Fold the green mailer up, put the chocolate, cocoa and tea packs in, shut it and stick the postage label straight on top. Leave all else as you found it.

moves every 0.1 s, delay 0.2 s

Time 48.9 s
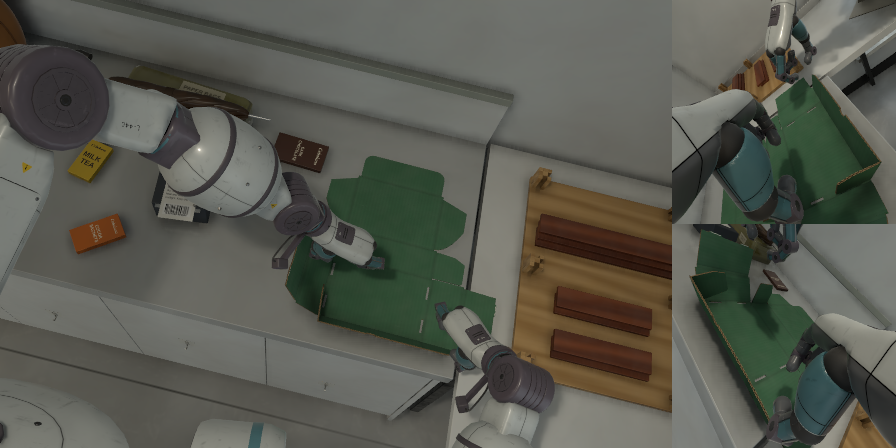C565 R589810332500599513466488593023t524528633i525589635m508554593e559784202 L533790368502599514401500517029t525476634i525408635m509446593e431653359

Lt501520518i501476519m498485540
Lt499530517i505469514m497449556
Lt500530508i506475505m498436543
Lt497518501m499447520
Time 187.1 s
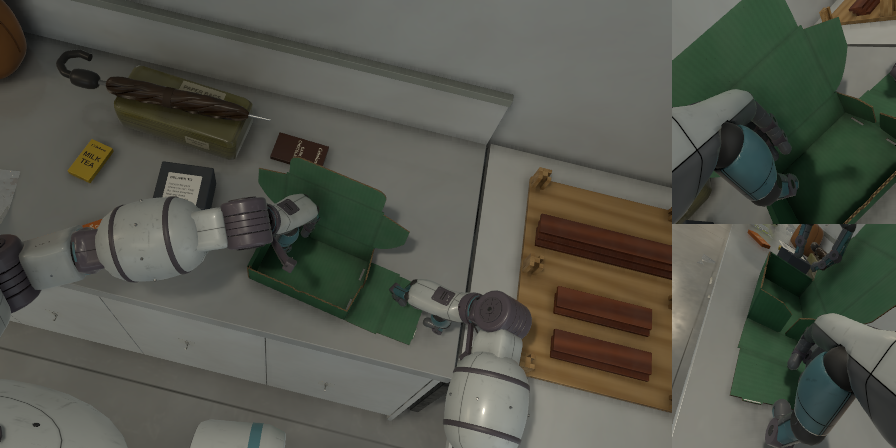C565 R576828352491599507422489562030t524524633i524593635m508555593e573782230 L508800384500600500438500421030t521467653i530417655m506416654e379766344

L500499500
hold
hold
R499504500 L500517500
R499509500 L500533500
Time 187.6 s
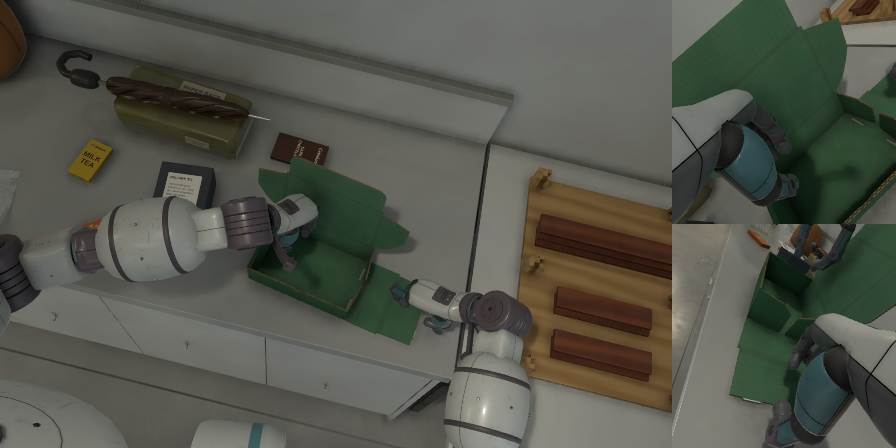C565 R576828352491599507422489562030t524524633i524593635m508555593e573782230 L508800384500600500438500422030t521467653i530417655m506416654e379766344

R499513500 L499542499e497513489
R499512501 L499540501e497511490
R498512500 L499540501e498512488
R498512500 L499540499e499513487
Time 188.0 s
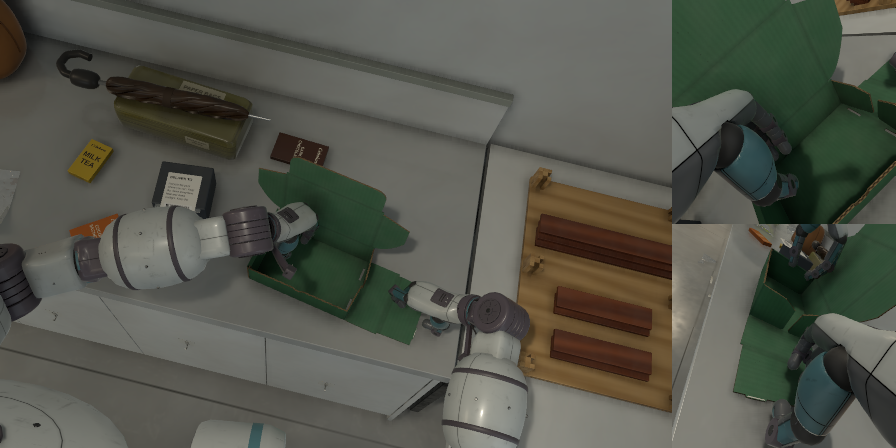C565 R576832352491599507422489561030t524524633i524593635m508555593e572783230 L508813384500600500438500422030t521467653i530417655m506416654e378771340

R498506500 L499534499e500511489
R497503500 L500527500e500509492
R495502502 L501516499e502506495
R494502504500500501500t501500501 L502515498500499501500e503505496
